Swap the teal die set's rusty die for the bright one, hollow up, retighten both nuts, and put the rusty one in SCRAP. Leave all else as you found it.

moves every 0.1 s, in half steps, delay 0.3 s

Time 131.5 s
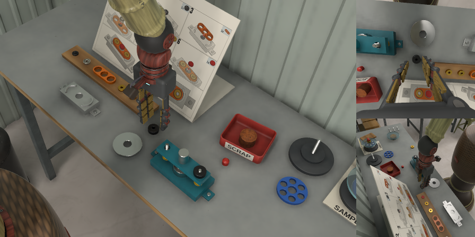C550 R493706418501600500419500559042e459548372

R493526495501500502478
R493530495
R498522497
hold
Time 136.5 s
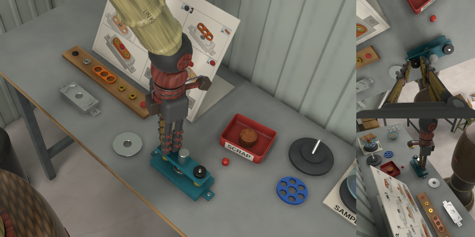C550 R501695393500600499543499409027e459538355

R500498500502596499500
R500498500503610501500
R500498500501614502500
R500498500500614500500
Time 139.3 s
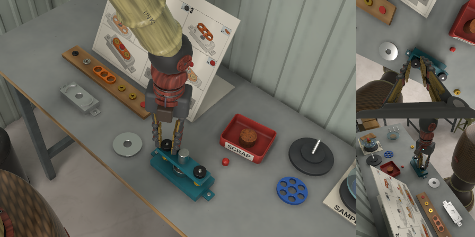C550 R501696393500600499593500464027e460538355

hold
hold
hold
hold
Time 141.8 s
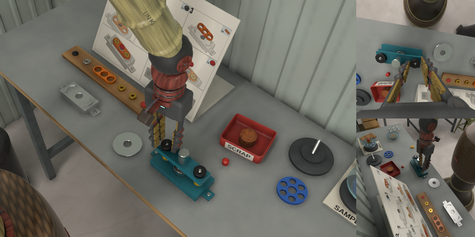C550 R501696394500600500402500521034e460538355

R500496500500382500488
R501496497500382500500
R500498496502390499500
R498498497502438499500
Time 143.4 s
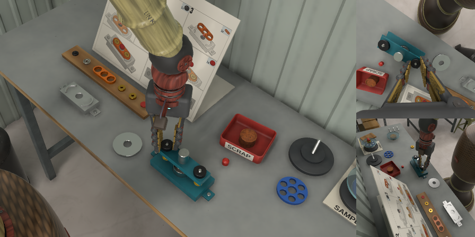C550 R501696393500600500407500536028e460538355

R498496501500618500500
R498496501500616500500
R498496501503616501500
R498496501503618501500
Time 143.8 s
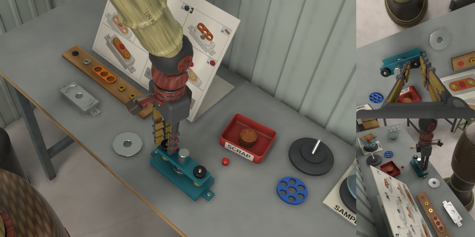C550 R501696393500600499468500595028e460538355

R498496501500618500500
R498496501500618500500
R498496501502618499500
R499496503503616501500
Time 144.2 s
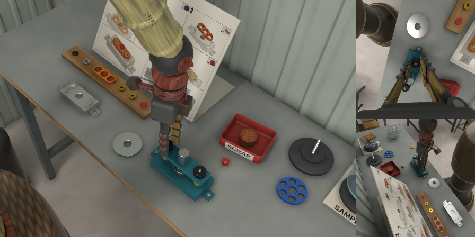C550 R501696393500600500552501586028e460538355

R499496503503616501500
R499496503502618499500
R499496503500612500510
R499496503500580500506
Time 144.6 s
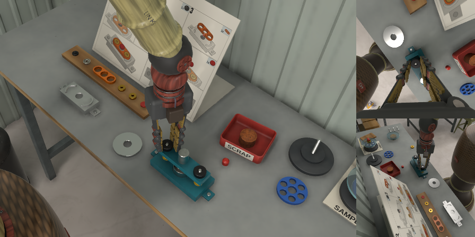C550 R501696393500600500600500505028e460538355

R499496503502544499500
R499496503502520499500
hold
hold
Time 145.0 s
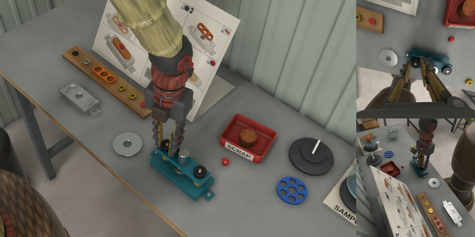C550 R501696393500600499586500448028e460538356

hold
hold
hold
hold
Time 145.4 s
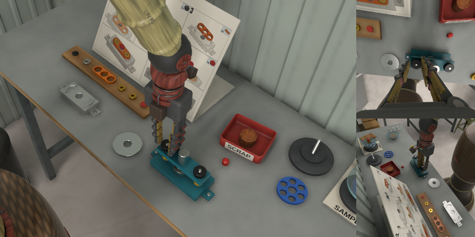C550 R501696394500600500584500446034e460538356

R501496497500450500500
R501496497500400500500
R499496498502384499500
R498496497502382499500
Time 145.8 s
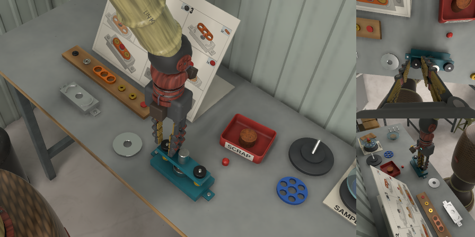C550 R501696394500600500591500459034e460538356

R500496496500380500500
R501496497500380500500
R499498498500382500500
R499498498500382500500
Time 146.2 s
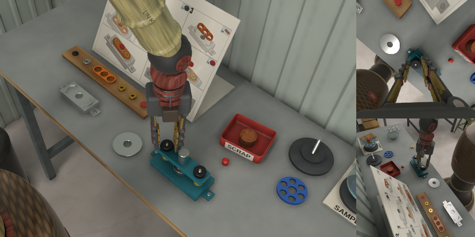C550 R501696393500600500589500545034e460538355

R499498498500380500500
R501496497500380500500
R500496496500382500500
R498496497502382499500
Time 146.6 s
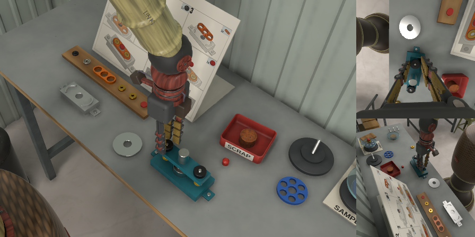C550 R501696394500600500532500595034e460538355

R499496498502380499500
R501498497500380500500
R501498497500382500500
R499498498500382500500
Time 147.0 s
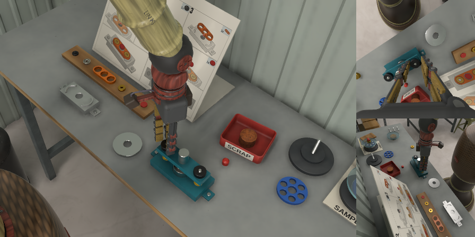C550 R501696393500600500446499584034e460538355

R498496497501382497500
R498496497501380497500
R498496497500380500500
R499498498500382500489
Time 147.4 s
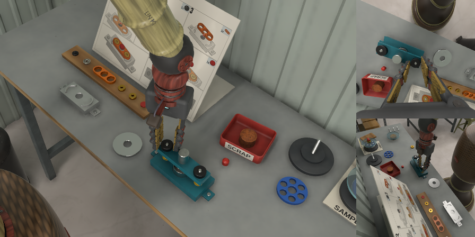C550 R501696394499600500400499510034e460538355

R501498497500382500500
R501498497500390500500
R499496498502438499500
R500496500502494499500
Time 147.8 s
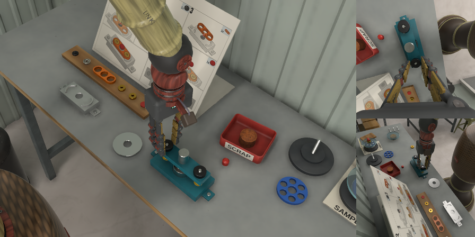C550 R501696393500600500439500421034e460538355

R500496500500554500500
R500496500500596500500
R500496500502614499493
R500496500500618500500
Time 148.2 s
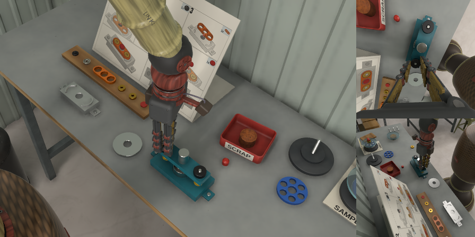C550 R501696393499600500455499411028e460538355

R500496500500618500500
R500496500502618499500
R499496498503618501500
R499496498503618501504
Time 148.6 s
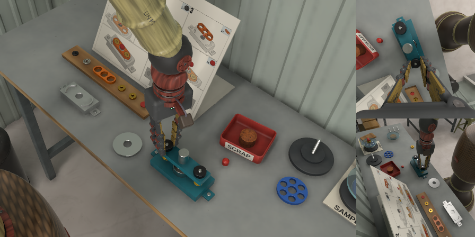C550 R501696393500600499401500483028e460538355

R499496498500616500500
R497496499501616502500
R497496499501618502500
R497496499501618502500
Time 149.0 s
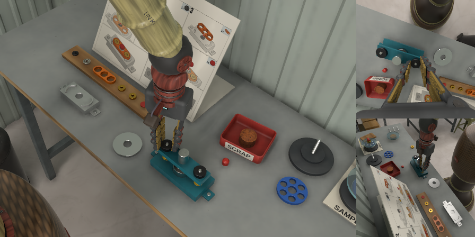C550 R501696393500600500417500556028e460538355

R497496499501616502500
R498496501500616500500
R497496502500616500500
R497496502503618501500
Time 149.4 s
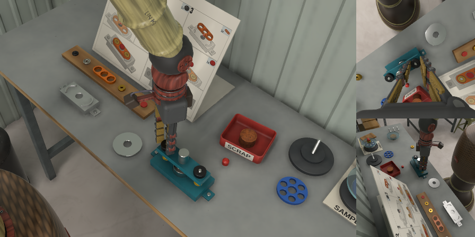C550 R501696393500600500490500599028e460538355

R497496502503618501500
R498496501501616502500
R499496503500616500500
R499496503500618500500
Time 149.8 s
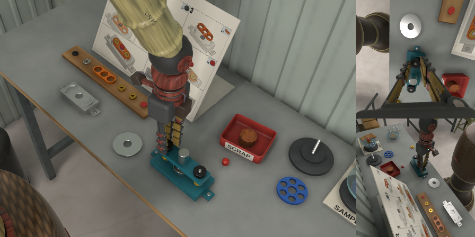C550 R501696393500600500569500572028e460538355

R499496503502618499500
R499496503503610501510
R499496503503578501506
R499496503502544499500
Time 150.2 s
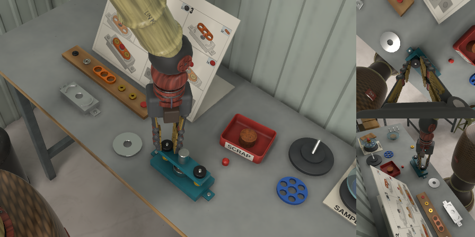C550 R501696393500600499598500483028e460538356

R499496503502520499500
hold
hold
hold
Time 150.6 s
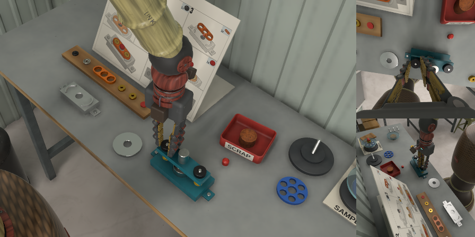C550 R501696393500600500585500447033e460538356

hold
hold
R501496497500450500500
R501496497500400500500
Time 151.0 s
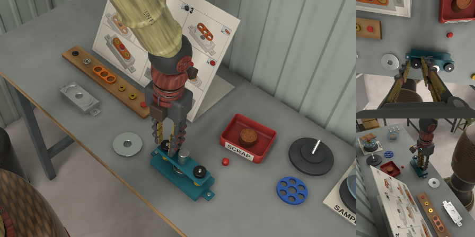C550 R501696393500600500584500446034e460538355

R499496498500384500500
R499496498500382500500
R499496498502380499500
R498496497502380499500
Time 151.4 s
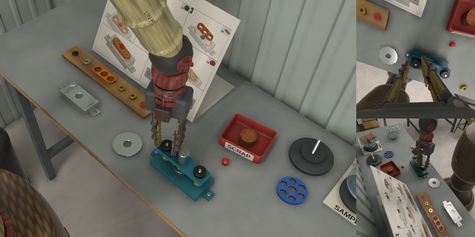C550 R501696394499600500600501501034e460538356

R500496496500382500500
R501498497500382500500
R501498497500380500500
R499498498502380499500
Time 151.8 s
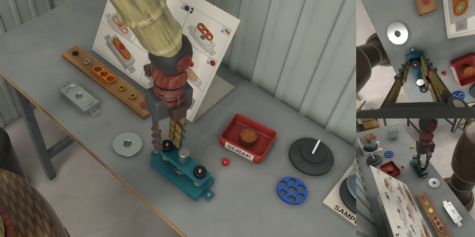C550 R501696393500600500570500572034e460538355

R499496498502382499500
R498496497500382500500
R501496497500382500500
R501498497500380500500
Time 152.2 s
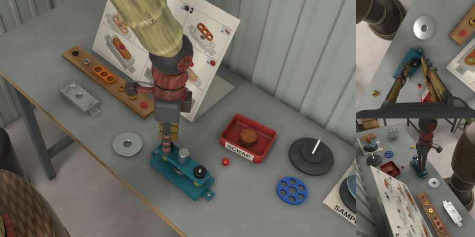C550 R501696394500600500487500599034e460538355

R498498497502380499500
R498498497502382499500
R498496497501382497500
R499496498499380498500
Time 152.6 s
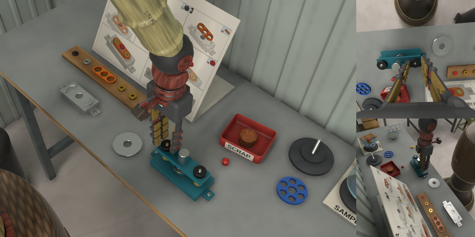C550 R501696394499600500409499542034e460538355

R499496498500380500500
R501498497500382500489
R501498497500382500500
R499498498502390499500
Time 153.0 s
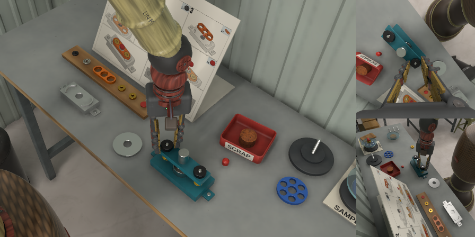C550 R501696394500600500406500465034e460538355

R499496498502438499500
R498496497500496500500
R502496499500552500500
R502496499500594500500
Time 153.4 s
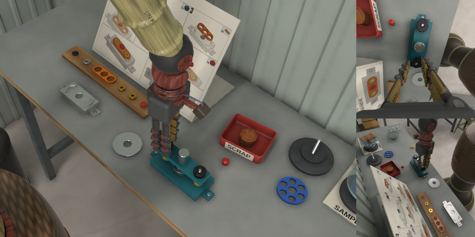C550 R501696393500600500462500407030e460538355

R502496499500614500500
R502496499500618500493
R500496500500616500500
R499496498500616500500
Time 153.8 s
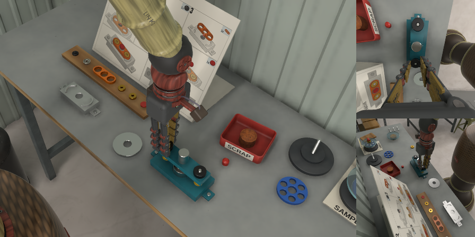C550 R501696393499600500424499435028e460538355

R499496498500616500500
R499496498500616500500
R499496498500614500504
R497496499502614499500
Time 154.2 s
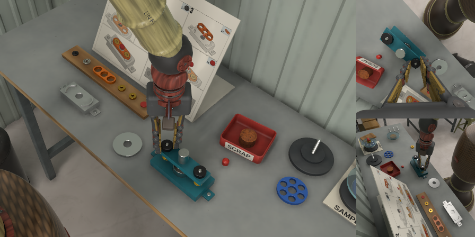C550 R501696393500600500401500517028e460538355

R497496499502616499500
R497496499501616502500
R497496499501616502500
R497496499501616502500
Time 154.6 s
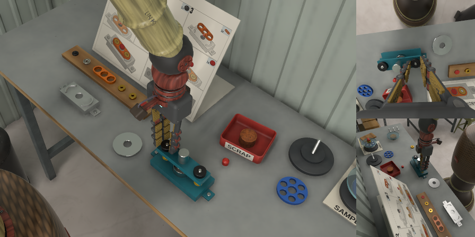C550 R502696393500600500459500591028e460538355

R497496502500614500500
R497496502500614500500
R497496502503616501500
R497496502503616501500
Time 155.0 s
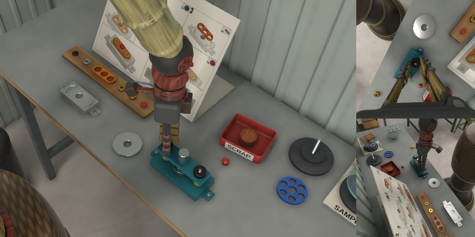C550 R502696393500600500533501594028e460538356

R498496504503616501500
R498496504500616500500
R499496503500614500500
R499496503502608499510
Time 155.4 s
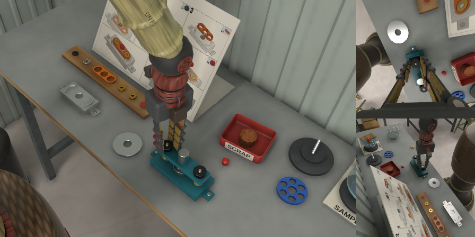C550 R501696393500600500593500536028e460538355

R499496503503578501506
R499496503503544501500
R499496503502518499500
R499496498
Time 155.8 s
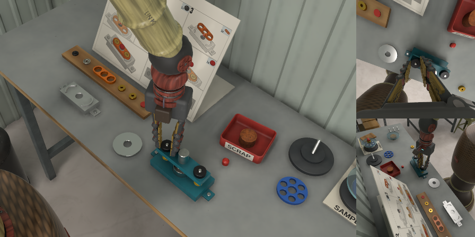C550 R501696393500600499590500457028e460538356

hold
hold
hold
hold
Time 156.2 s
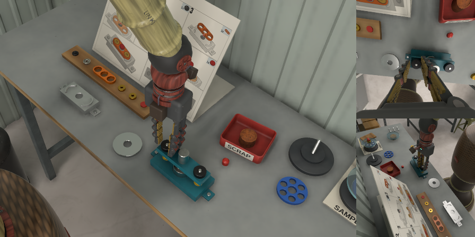C550 R501696394500600500584500446034e460538356

hold
R499496498500452500500
R499496498500402500500
R501496497500384500500
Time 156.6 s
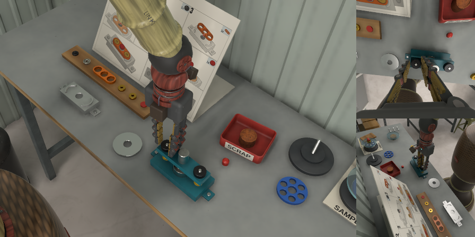C550 R501696393500600500586500449034e460538355

R501496497502382499500
R499496498502382499500
R498496497500382500500
R498496497500382500500
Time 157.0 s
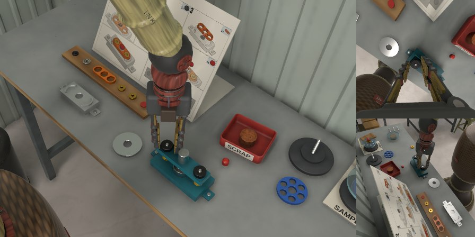C550 R501696394500600500594500533034e460538355

R501498497500382500500
R501498497500382500500
R499498498500382500500
R498496497502384499500
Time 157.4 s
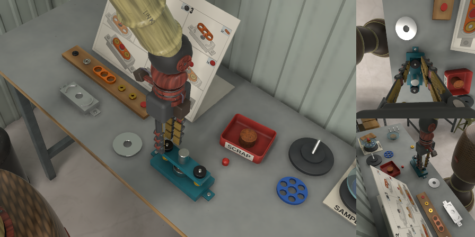C550 R501696394500600500533500594034e460538355

R498496497502384499500
R501496497500382500500
R501498497500382500500
R499498498500382500500
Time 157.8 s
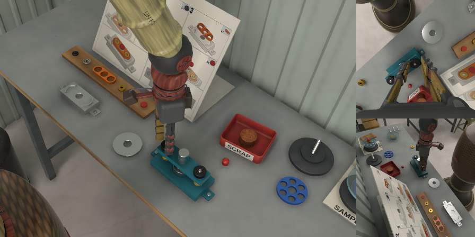C550 R501696393500600500448500586034e460538355

R498498497501382497500
R498496497502382499500
R498496497500382500500
R501496497500382500500
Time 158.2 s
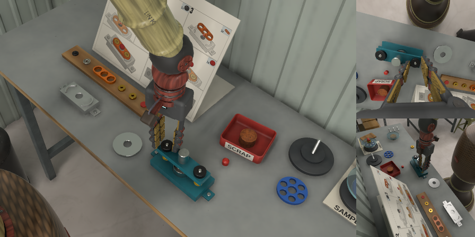C550 R501696394500600500403500524034e460538355

R501498497500382500500
R499498498502382499500
R499498498502382499500
R498496497501382497500
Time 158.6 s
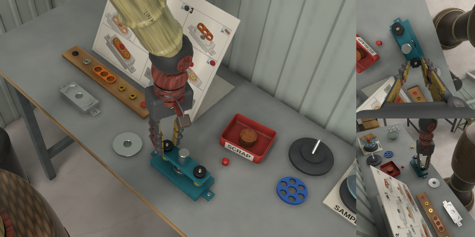C550 R501696393499600500420499440034e460538355

R499496498499382498500
R499496498500384500500
R501496497500392500484
R500498496500432500500
